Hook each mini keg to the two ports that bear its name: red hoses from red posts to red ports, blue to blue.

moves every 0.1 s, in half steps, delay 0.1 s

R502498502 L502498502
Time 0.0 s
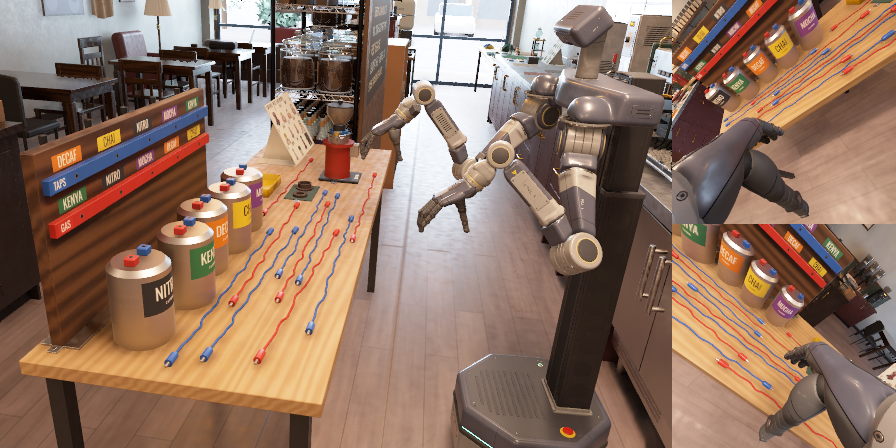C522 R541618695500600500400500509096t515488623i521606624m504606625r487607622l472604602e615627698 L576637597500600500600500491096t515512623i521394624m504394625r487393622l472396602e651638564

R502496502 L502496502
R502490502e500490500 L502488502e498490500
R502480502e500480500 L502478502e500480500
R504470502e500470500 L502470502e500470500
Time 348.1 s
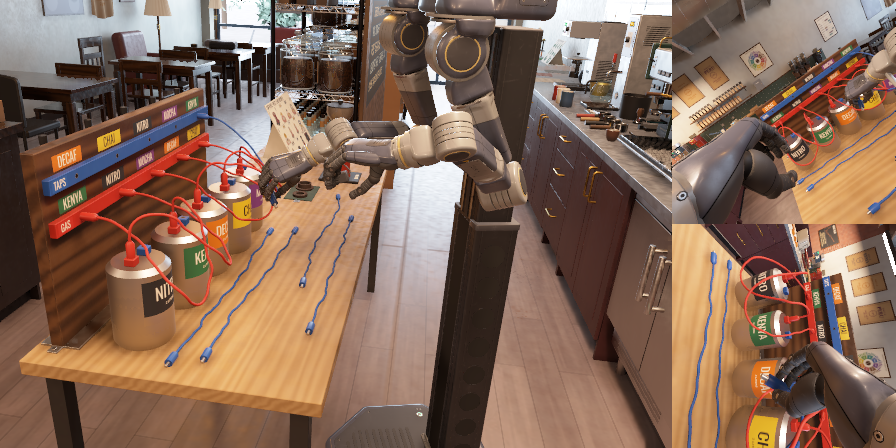C522 R463619599454579540424489436011t516534624i522560626m504558626r488555622l472555609e566592643 L507583507460588526583547469027t515474624i521433625m504432625r487432621l473430609e590588534

R488446477523476514500
R488452479521474514500
R488458481519472514500
R490466483515476513500
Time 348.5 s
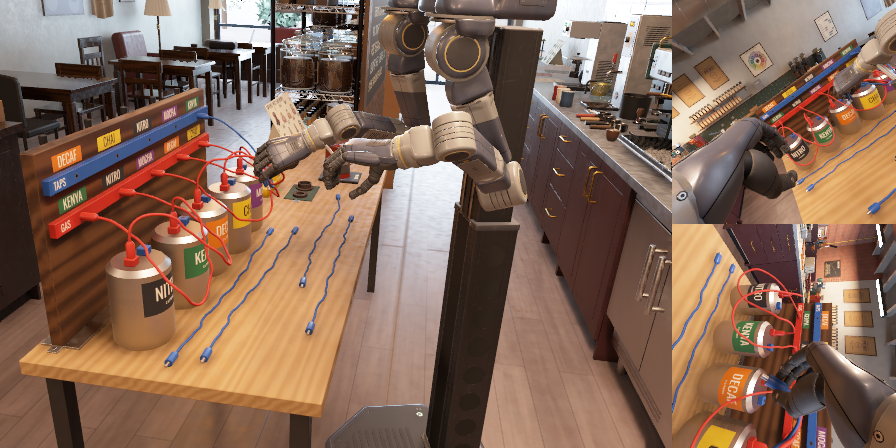C522 R460607594441568544435493424011t516534624i522560626m504558626r488555622l472555609e561593642 L507583507460588526583547469027t515474624i521433625m504432625r487432621l473430609e590588534

R493476489511484509500
R495486494507490505500
hold
hold
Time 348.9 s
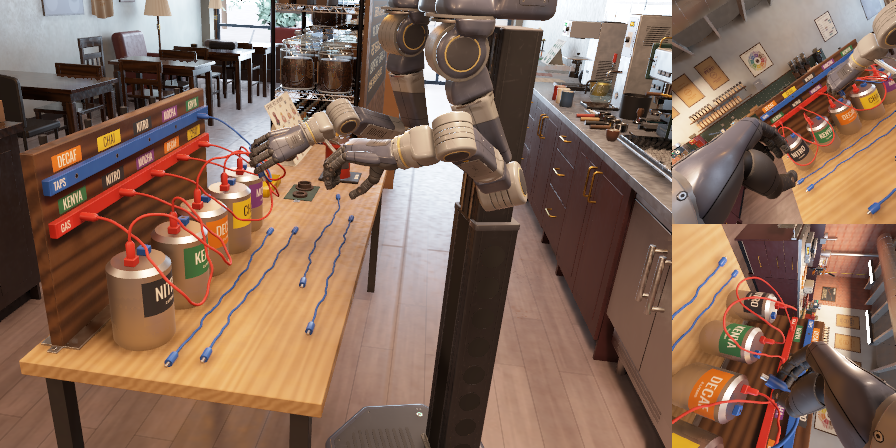C522 R457599590429557541449498414011t516534624i522560626m504558626r488555622l472555609e559594642 L507583507460588526583547469027t515474624i521433625m504432625r487432621l473430609e590588534

hold
hold
R460500484505490506500
R420500465511478509500
R404500459509474507500
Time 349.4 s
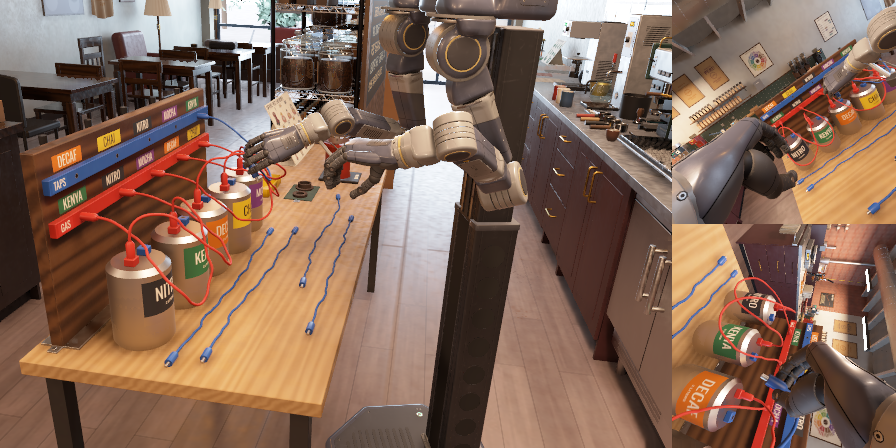C522 R451599588425554538454499411011t516534624i522560626m504558626r488555622l472555609e557594640 L508583508460588526583547469027t515474624i521433625m504432625r487432621l473430609e590588534

R402500459507476505500
R407498466505476508500
R413498476501476512500
R424504485499478516500
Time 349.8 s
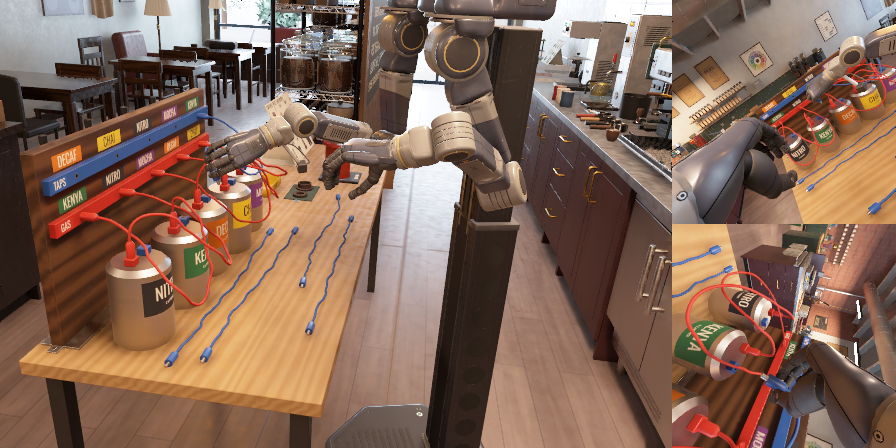C522 R432599579417549528469502405011t516534624i522560626m504559626r488554622l472555609e540596633 L507583507460588526583547469027t515474624i521433625m504432625r487432621l473430609e590588534

R437516494502480518500
R446538501504486520500
R454554506504492520500
R468548507501496516500
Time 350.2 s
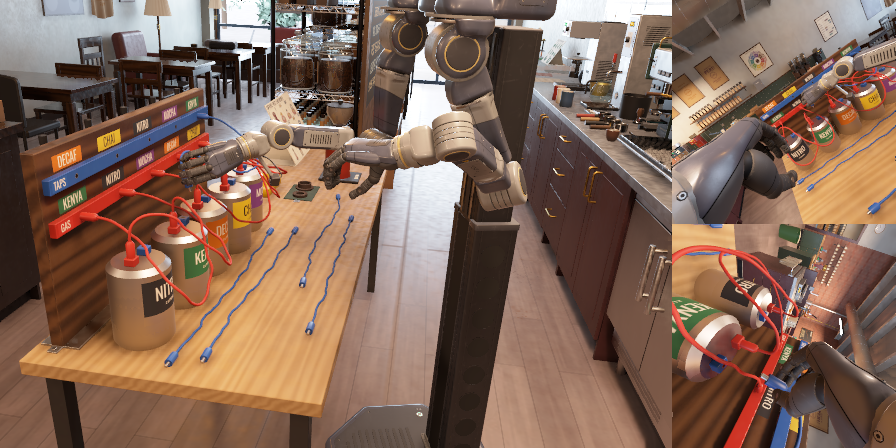C522 R414605577408536516483500401011t516534624i522560626m504559626r488554622l472555609e532595631 L507583507460588526583547469027t515474624i521433625m504432625r487432621l473430609e590588534

R480532506501500512500
R492516503
hold
hold
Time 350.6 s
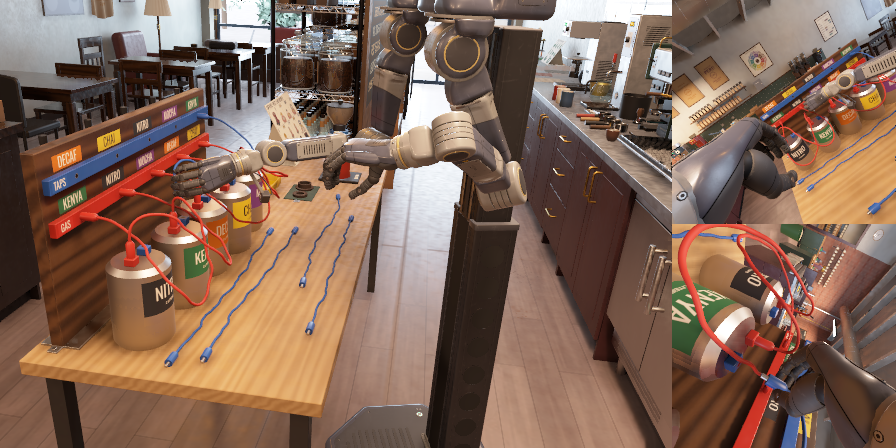C522 R410611578406529516484500401011t516534624i522560626m504559626r488554622l472555609e530595632 L507583507460588526583547469027t515474624i521433625m504432625r487432621l473430609e590588534

hold
R502498502
R502498500
R499498484
R497502470500500502500
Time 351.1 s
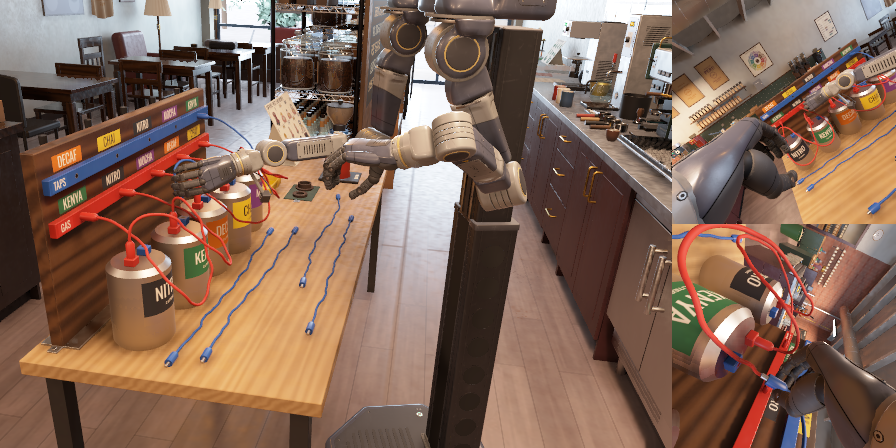C522 R410611577406529516484500401011t516534624i522560626m504559626r488554622l472555609e530595632 L507583507460588526583547469027t515474624i521433625m504432625r487432621l473430609e590588534

R504516476503500512500
R509532489504500522500
R514542497504498526500
R516542505506498524500
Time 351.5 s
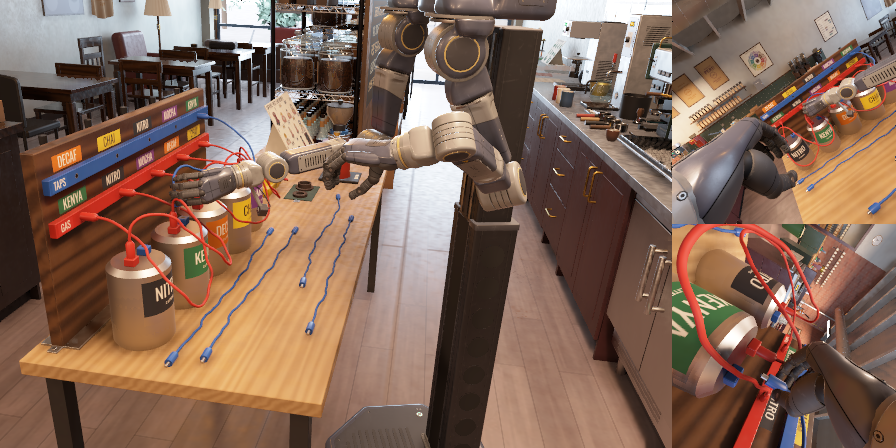C522 R411615572403518516484500401011t516534624i522561626m504559626r488554622l472555609e530595628 L507583507460588526583547469027t515474624i521433625m504432625r487432621l473430609e590588534

R512530523505500514500
R505512536
R502498526
hold
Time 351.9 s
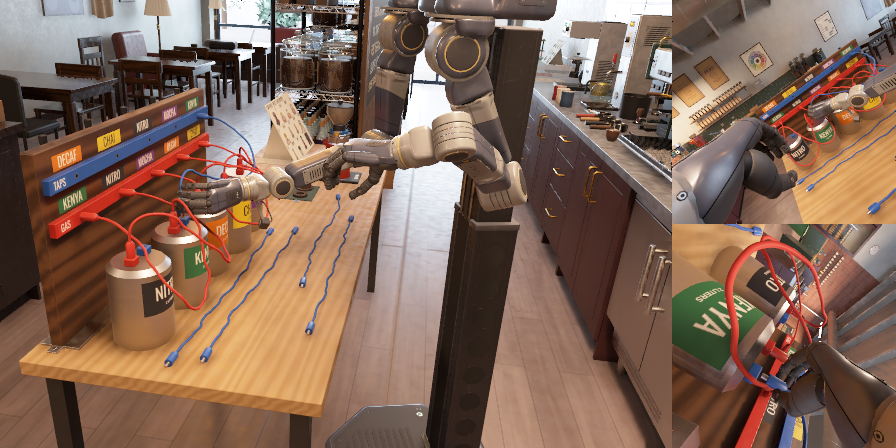C522 R413620577402509516484501401011t516534624i522561626m504559626r488554622l472555609e533595630 L507583507460588526583547469027t515474624i521433625m504432625r487432621l473430609e590588534

R504500502
R504504500
R502508502
R500508502
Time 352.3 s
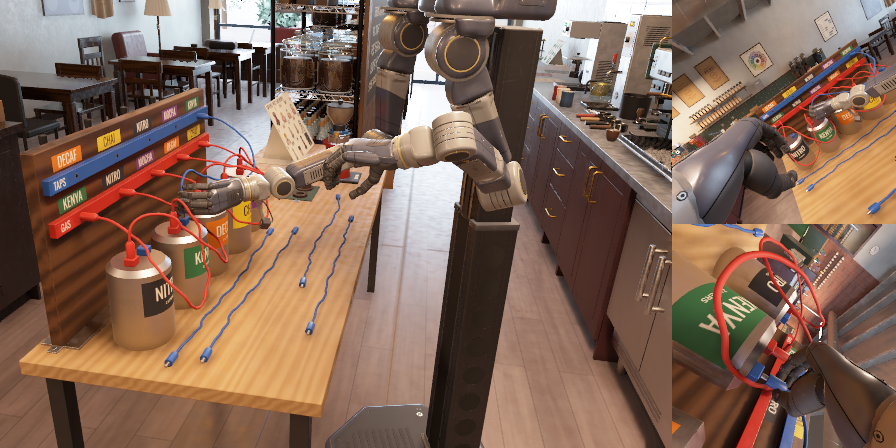C522 R413621577402509516484501401011t516534624i522561626m504559626r488554622l472555609e534595630 L507583507460588526583547469027t515474624i521433625m504432625r487432621l473430609e590588534

R500508502496500500500
R502510502494500501500
R504510502
R504510502t503530487i498482493m501490496r500497499l500499500
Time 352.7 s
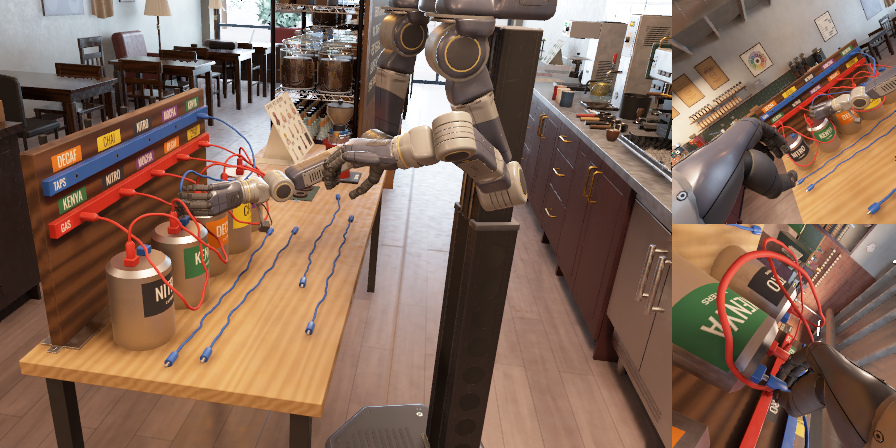C522 R413622577402508516484498401011t515534624i522560626m504559626r488555622l472555609e533595630 L507583507460588526583547469027t515474624i521433625m504432625r487432621l473430609e590588534

hold
R502508502
hold
hold
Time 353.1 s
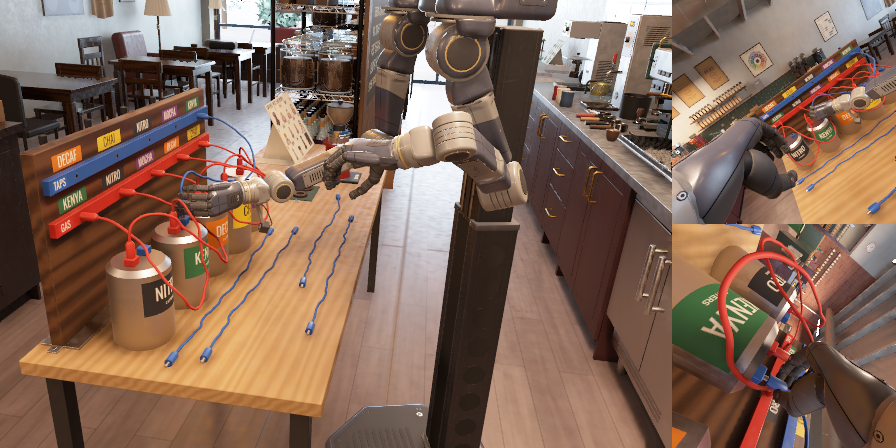C522 R413622577402508516484498401011t515534624i521560626m504559626r487555622l472554609e533595630 L507583507460588526583547469027t515474624i521433625m504432625r487432621l473430609e590588534

hold
hold
hold
hold
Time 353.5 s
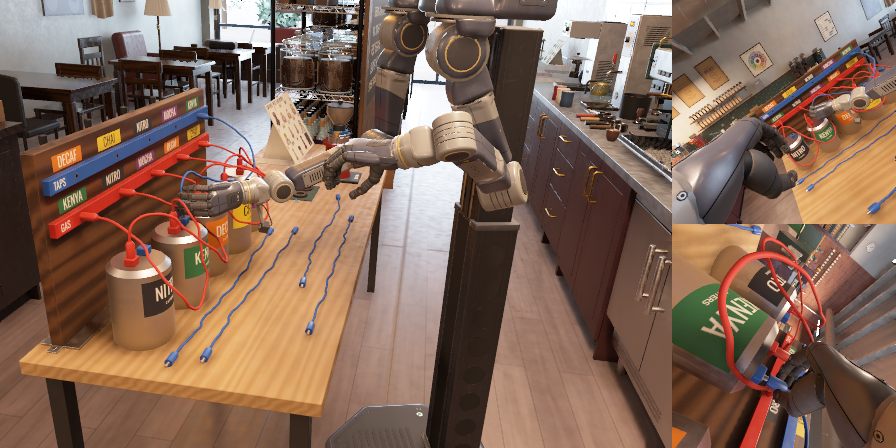C522 R413622577402508516484498401011t515534624i521560626m504559626r487555622l472554609e533595630 L507583507460588526583547469027t515474624i521433625m504432625r487432621l473430609e590588534

hold
hold
hold
hold
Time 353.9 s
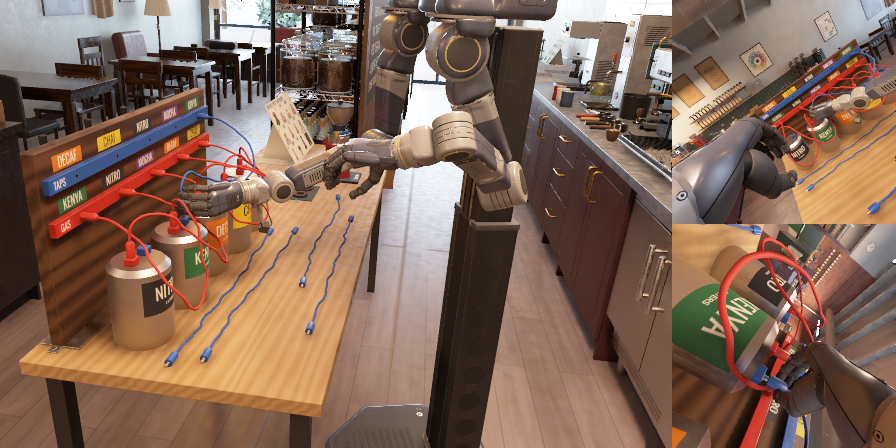C522 R413622577402508516484498401011t515534624i521560626m504559626r487555622l472554609e533595630 L507583507460588526583547469027t515474624i521433625m504432625r487432621l473430609e590588534

hold
Rt504535483i498479491m501488494
R502510502498500498500t507546473i498472487m501485492
R502518502494500499500t507547471i499471486m501484492
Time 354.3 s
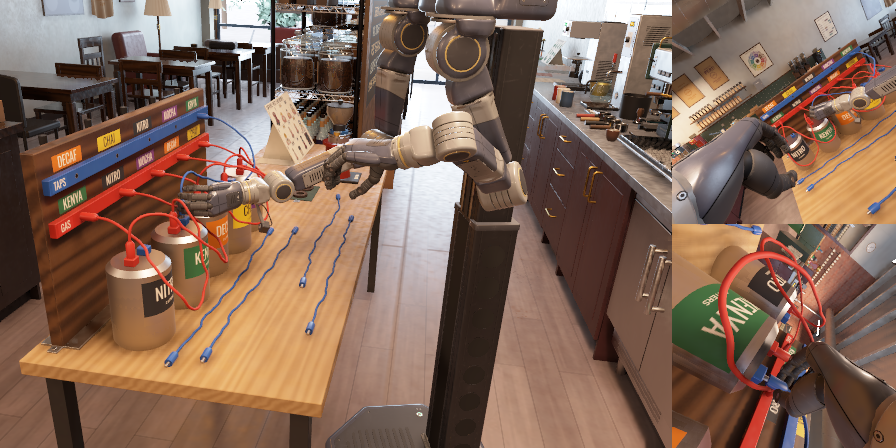C522 R413622577402508516484498401011t515534624i520560626m504559626r487554622l472554609e533595630 L507583507460588526583547469027t515474624i521433625m504432625r487432621l473430609e590588534

R504528504488500501500
R504538504486500499500t508547471l500499500
R503540506486500497500i498471486m501482491r501491496
R505540508
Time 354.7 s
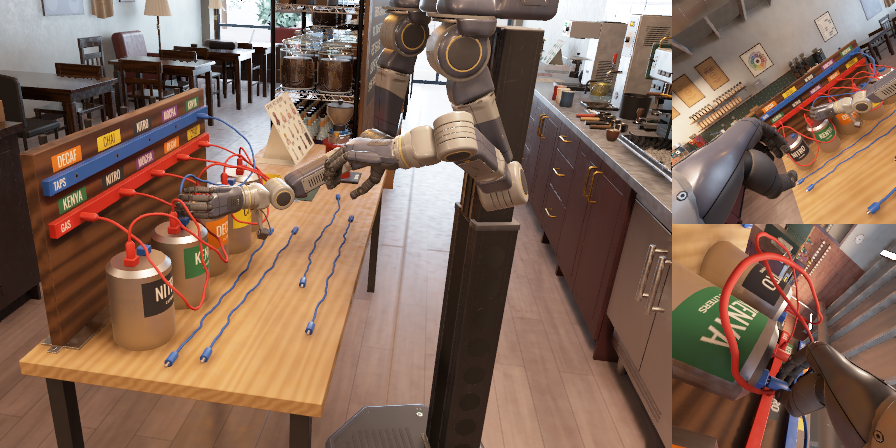C522 R413623577401507515485489402010t512535624i522560626m504561627r487557623l472554609e531595629 L508583507460588526583547469027t515474624i521433625m504432625r487432621l473430609e590588534

hold
R505536508
R505536508501502492500
hold
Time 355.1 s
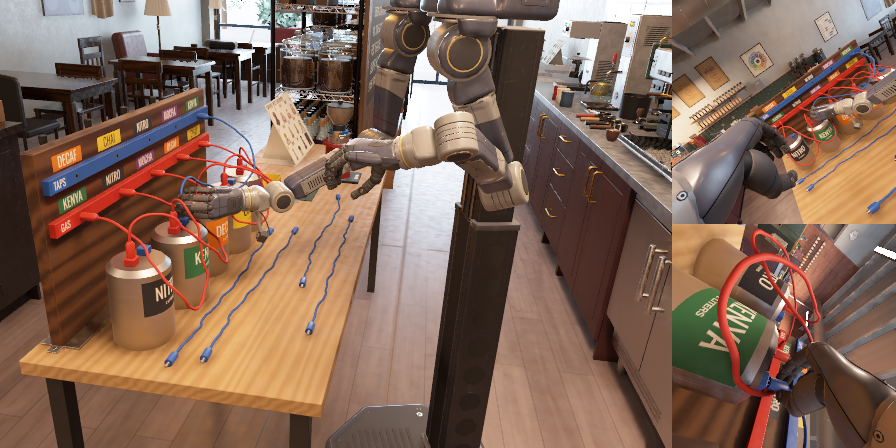C522 R413624577401506514485485402010t511536623i521559626m505561627r486557623l472553609e530595629 L508583507459588526583547469027t515474624i521433625m504432625r487432621l473430609e590588534

R505536508501500492500
hold
hold
R505538510501500492500
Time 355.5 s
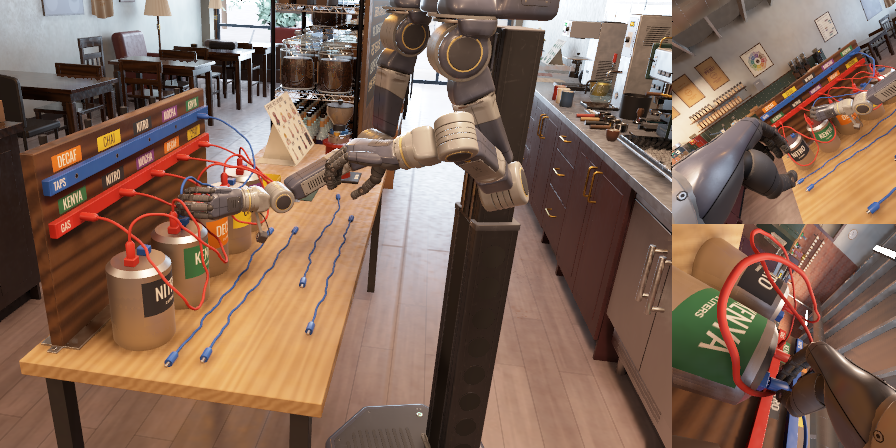C522 R413624577401506514485484402010t510536623i521559626m505561627r486557623l472553609e530595629 L508583507459588526583547469027t515474624i521433625m504432625r487432621l473430609e590588534

R505542512499500492500
R507544513497502492500
R507546513
R505540510501500492500
